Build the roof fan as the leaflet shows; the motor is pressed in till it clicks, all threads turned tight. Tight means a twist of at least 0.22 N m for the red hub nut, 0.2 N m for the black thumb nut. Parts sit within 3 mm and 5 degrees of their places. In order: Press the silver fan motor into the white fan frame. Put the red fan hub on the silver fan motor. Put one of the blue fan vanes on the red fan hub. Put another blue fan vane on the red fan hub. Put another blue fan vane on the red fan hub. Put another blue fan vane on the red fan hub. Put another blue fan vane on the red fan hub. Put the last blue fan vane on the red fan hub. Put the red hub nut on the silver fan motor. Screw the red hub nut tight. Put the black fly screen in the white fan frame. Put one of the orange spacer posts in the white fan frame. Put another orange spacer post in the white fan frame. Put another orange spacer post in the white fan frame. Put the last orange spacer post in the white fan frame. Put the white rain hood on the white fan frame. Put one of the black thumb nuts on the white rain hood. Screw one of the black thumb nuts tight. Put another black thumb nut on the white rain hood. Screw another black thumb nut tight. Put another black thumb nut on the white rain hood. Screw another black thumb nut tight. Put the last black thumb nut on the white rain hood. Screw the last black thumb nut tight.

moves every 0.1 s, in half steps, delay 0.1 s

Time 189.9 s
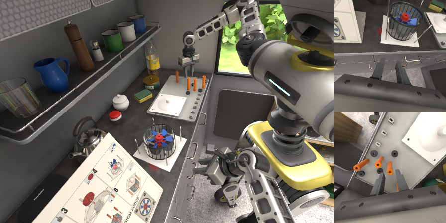C541 R518631477500600500411499455029e583544469 L513639334442571541558500581030e549600239

R500534502
R502528500e492512505
R500520500
R500512500
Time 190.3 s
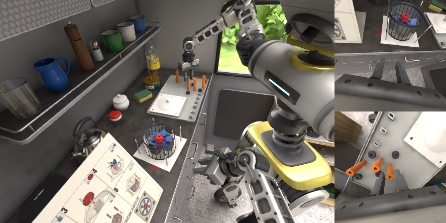C541 R518638477500600500411500455029e580546470 L513639334442571541558500581030e549600239

hold
hold
R500498500500502500471
hold
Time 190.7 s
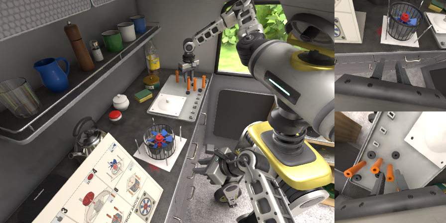C541 R518639477500600500411500455029e580547470 L513639334442571541558500581030e549600239

hold
hold
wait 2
R500480500
R498458496
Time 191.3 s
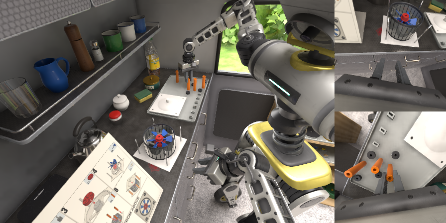C541 R518638477500600500410500456016e580547470 L513639334442571541558500581030e549600239

R490448475
R482450449
R472464426
R464478411
